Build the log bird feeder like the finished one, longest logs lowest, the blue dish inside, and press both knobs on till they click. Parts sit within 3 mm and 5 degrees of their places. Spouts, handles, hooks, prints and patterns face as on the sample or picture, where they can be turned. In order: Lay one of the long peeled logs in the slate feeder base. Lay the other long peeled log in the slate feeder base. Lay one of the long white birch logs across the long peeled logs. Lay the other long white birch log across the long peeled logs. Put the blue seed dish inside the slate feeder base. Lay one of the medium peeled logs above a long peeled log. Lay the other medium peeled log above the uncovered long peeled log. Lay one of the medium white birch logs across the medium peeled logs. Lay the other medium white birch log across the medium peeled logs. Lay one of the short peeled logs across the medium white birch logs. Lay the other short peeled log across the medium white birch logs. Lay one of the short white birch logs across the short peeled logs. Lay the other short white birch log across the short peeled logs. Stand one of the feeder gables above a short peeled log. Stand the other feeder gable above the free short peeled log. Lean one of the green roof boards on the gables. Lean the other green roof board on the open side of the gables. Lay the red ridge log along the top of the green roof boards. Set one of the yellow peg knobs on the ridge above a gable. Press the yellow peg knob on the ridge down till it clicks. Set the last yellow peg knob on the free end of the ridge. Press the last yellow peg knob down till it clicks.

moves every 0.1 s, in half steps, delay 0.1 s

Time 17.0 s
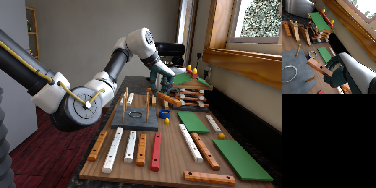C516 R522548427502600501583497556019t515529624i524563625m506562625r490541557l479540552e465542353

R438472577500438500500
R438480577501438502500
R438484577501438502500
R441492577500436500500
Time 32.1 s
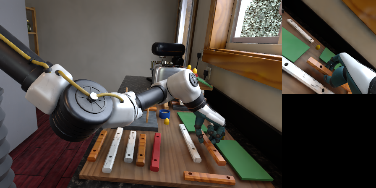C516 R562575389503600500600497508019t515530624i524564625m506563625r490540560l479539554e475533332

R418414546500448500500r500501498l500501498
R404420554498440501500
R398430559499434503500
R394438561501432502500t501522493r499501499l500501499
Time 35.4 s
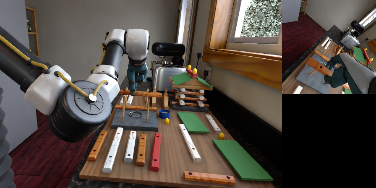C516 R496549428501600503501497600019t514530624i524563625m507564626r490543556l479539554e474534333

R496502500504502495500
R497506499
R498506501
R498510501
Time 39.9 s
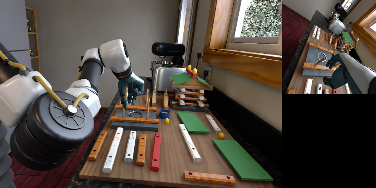C516 R493558415506600505546493589032t515523625i524571625m507571625r490540566l478539560e469535315

R483512444502564499500
R483516444502564499500
R483520444500562500500
R483522444500562500500
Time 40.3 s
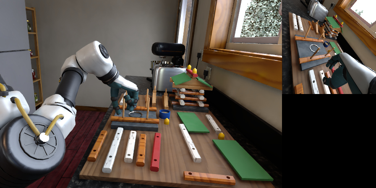C516 R490560403508600504579491561032t515523625i524571625m507571625r490540566l478539560e456546313

R484524443500562500500
R483528446500562500500
R485530449500556500500
R485532458500548500500
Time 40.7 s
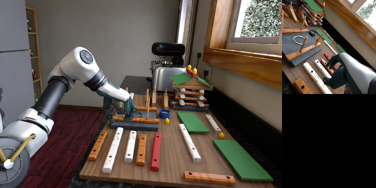C516 R487565391509600502597490522032t515523625i524571625m507571625r490540566l478539560e438557317

R489532470500536500500
R495532485498520501500
R498524496
R498512501
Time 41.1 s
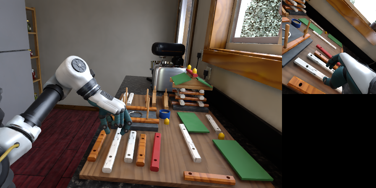C516 R486571384510600500599490497032t515523625i524571625m507571625r490540566l478539560e428560318

hold
hold
R497498504
R497500504
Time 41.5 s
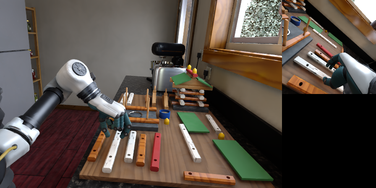C516 R486573384509600500599491496032t515523625i524571625m507571625r490540566l478539560e427560318

R497512504
R498526505
R497536504
R497534504
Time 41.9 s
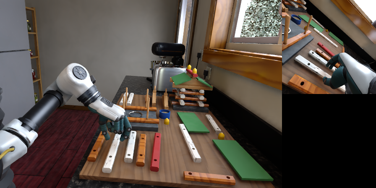C516 R486577384509600500600491497032t515523625i524571625m507571625r490540566l478539560e426561317

R498532501
R499526503
R498514501
hold
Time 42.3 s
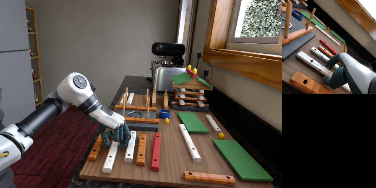C516 R486583384509600500599491497032t515523625i524571625m507571625r490540566l478539560e423561316

R498500501
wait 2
Rt500505500i500495500m500495500
hold
Rt500506500i500495500m500495500
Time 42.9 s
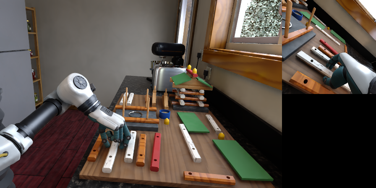C516 R485583384509600500600491497031t515524625i524570625m507570625r490540566l478539560e423561316

R499500503t500506500i500495500m500495500
Ri500495500m500495500
Rt500502500i500499500m500499500
Rt501510497i499496499m499496498r500500499l501500499
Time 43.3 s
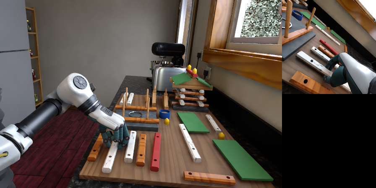C516 R485583384509600500600491497021t515528625i524564626m507564626r490540566l478539560e423561316

Rt502519494i499492497m499492496r500500497l501500497
Rt503525491i498489496m499489495
Rt502523492r500500497
R499492503t502524491i498488496m499488495r500500497l501501497
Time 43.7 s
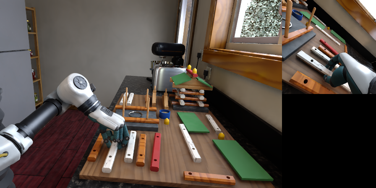C516 R485583384509600500600491497019t515530624i524564625m506564625r490540563l479539558e423561316

R499476503t502523492
R500454504r500500497
R501436506r500500497l500500498
R507420519499500498500
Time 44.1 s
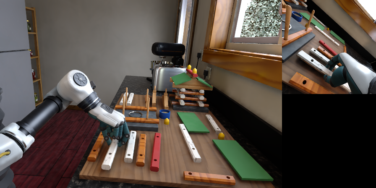C516 R485579384509600500600491497019t515530624i523564625m506563625r490540560l479540555e424561317

R520404539499502498500r500501497l500500498
R535404565
R549418587499502498500
R555436604r499501499l500501499
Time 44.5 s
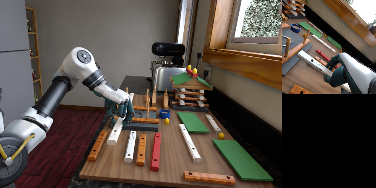C516 R489562391510599500599490496019t515530624i523564625m506563625r491541557l479540552e433561331

R556446615
R553454617
R551458618502498499500r500502499l500501499
R548460621502496499500
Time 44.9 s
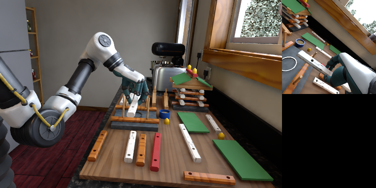C516 R501552412510599499599490495019t515530624i523564625m506563625r490542556l479541552e440556360

R543464620502496499500
R537472612502494499500
R527486596503494501500
R518504570503494501500
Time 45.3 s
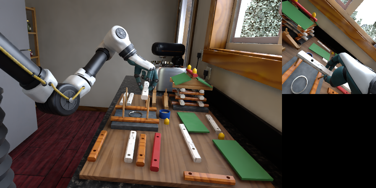C516 R510545436510600499600490498019t515530624i523564625m506563625r490543556l478542551e443544382

R507520537
R501524511
hold
hold
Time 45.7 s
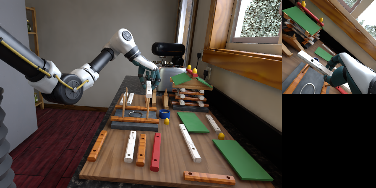C516 R513548446509600500600491500019t515530624i523564625m506563625r490543556l478542551e443539388

R497498499t501523492
hold
Rl501499502
hold
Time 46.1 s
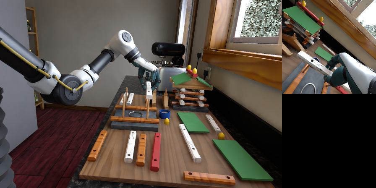C516 R513549446509600500600491500019t514530624i523564625m506564625r490543556l478542551e442540387

Rl501499502
Rl501498502
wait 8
R496494497
hold
R496496497
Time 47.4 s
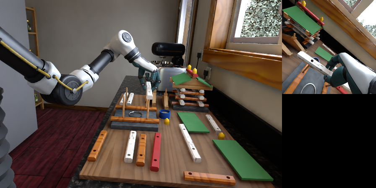C516 R513549446509600500600491500019t514530624i523564625m506564625r490544556l479539554e442540387

hold
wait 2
R496500497
R497504495499498503500
R497506495
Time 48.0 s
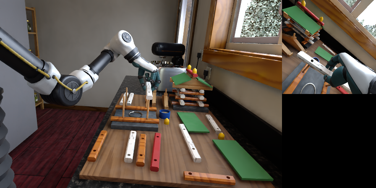C516 R513549445509600500600491500019t514530624i523564625m506564625r490544556l479539554e442540387

R498506496
R496508497
R497510499
hold
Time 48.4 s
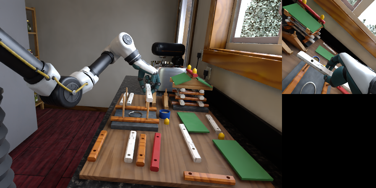C516 R513552445508600500600492501019t514530624i523564625m506564625r490544556l479539554e442541386

hold
R496496497
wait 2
R497512499
R497530499
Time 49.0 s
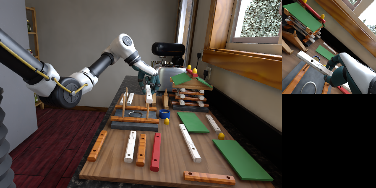C516 R513553445508600500600492501019t514530624i523564625m506564625r490544556l479539554e442541385

R497554499
R497566499
R497572499
R497566499
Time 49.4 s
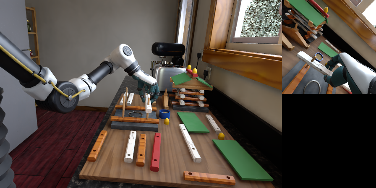C516 R513564445508600500600492501019t514530624i523564625m506564625r490544556l479539554e441544383

R497550499
R496532500
R496514500
hold
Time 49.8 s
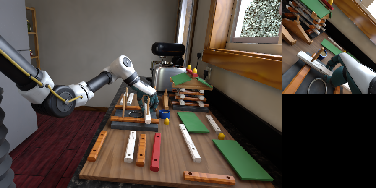C516 R513574445508600500600492501019t514530624i523564625m506564625r490544556l479539554e439547380

hold
Rt501512497i499494498m500494498
Rt499500500i500499500m500499500
Rt500498500i500502500m500502500
Rt500496500i500504500m500504500
Rt501494500i500507500m500507500r500499502l500500502
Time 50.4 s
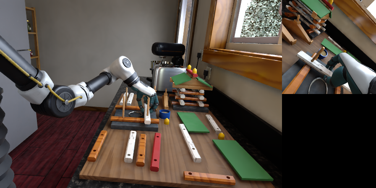C516 R513574445508600500600492501023t514528625i523565625m506565625r490544556l479539554e439547380

Rr500498506
Rt501497500i500502500m500503500r500499504l500501504
Rr500497504
R497486499r500498504l500500503
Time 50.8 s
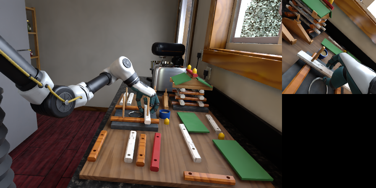C516 R513575445508600500600492501033t515523625i523571625m506571625r490542561l479539557e439547380

R497472499t500501500m501499500r500499504l500500502
R499452498
R499436498r500500502
R500426496
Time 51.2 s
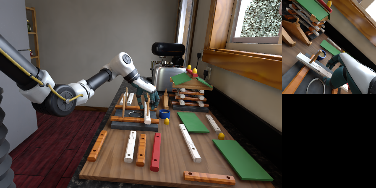C516 R513569445508600500600492501032t515523625i523570625m507570625r490540565l478539559e439546381

R503424492
R519432472
R546444445501500502500
R570466417500500504500
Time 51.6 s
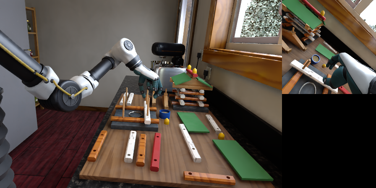C516 R516555442508600500600492501032t515524625i523570625m507570625r490540566l478539559e443543383

R582488402
R587506397499500503500
R585520398499500503500
R581530403499502503500
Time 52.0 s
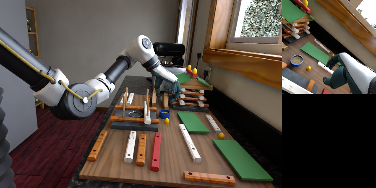C516 R532555423505600500600495502032t515524625i523570625m507570625r490540566l478539559e458542367

R577542405499502503500
R568554418
R554560434501500502500
R533558459
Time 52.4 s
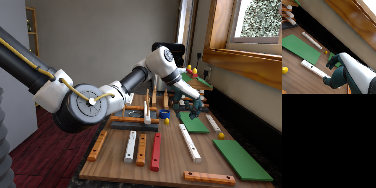C516 R548564405503600500600497501032t515524625i523570625m507570625r490540566l478539559e469539348

R513546482
R501530497
R496514500
hold
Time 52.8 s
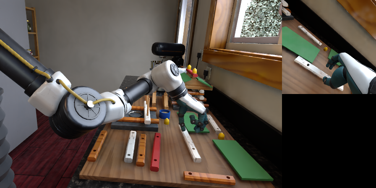C516 R551573402502600500600498501032t515524625i523570625m507570625r490540566l478539559e469539343

hold
hold
R498510501
R498524501
R496534502
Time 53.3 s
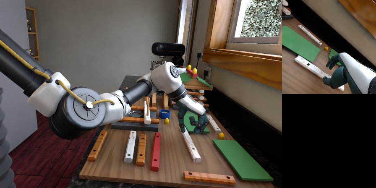C516 R551575402503600500600497501032t515524625i523570625m507570625r490540566l478539559e469540343

R497532499
R497530499
R497524499
R497512499
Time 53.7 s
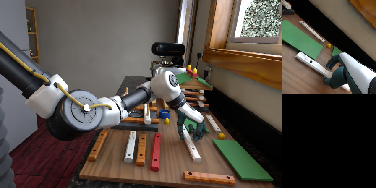C516 R551582402502600500600498501032t515524625i523570625m507570625r490540566l478539559e467542344

R497502499
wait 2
Rt500506500i501495500m500495500
hold
Rt500506500i500495500m500495500
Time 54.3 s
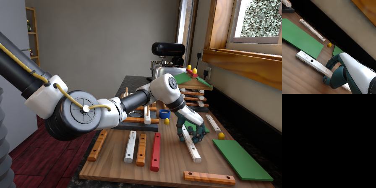C516 R551583402503600500600497501030t515524625i523569625m507569625r490540566l478539559e466542345

Rt500506500i500495500m500494500
Rt500501500i500495500m500494500
Rt500506498i500498499m499498499
Rt501515495i499495498m499495497r500501498l501500498
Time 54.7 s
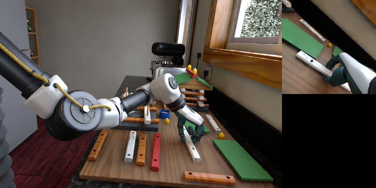C516 R551583402503600500600497501021t515527625i524563626m507563626r490540566l478539559e466542345

Rt502525491i498492497m499492495r500500497
R497488499t502524492i498490497m500490496l501500497
R497474499i498489496m500489495r500500497
R496456502r500500497l500500498
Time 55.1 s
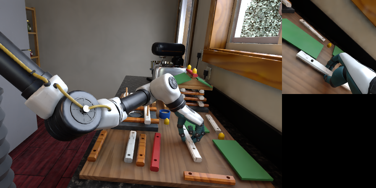C516 R551583402503600500600497501019t515530624i524564625m506564625r490540563l479539557e466542345

R495440503r500500497l500500498
R486422507i499489497r500500497l500500498
R472406516
R453400531r500501497l500501498
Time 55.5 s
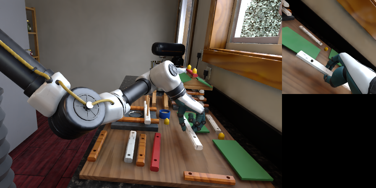C516 R549571403503600500600497501019t515530624i524564625m507564625r491540559l479539554e469540343

R433402545
R415418557
R405432564r499501499l500501498
R399448570
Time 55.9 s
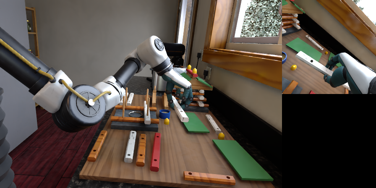C516 R536553412503600500600497501019t515530624i524564625m507564625r491541557l479540552e468540350

R395458572
R391468573t503522492r500502499l500501500
R391478572
R391486572
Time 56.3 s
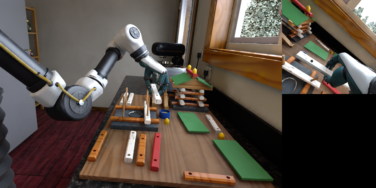C516 R516546426503600500600497501019t515530624i524564625m507564625r490542556l478542551e454544369

R391492572
R398500568
R411508559
R436512542
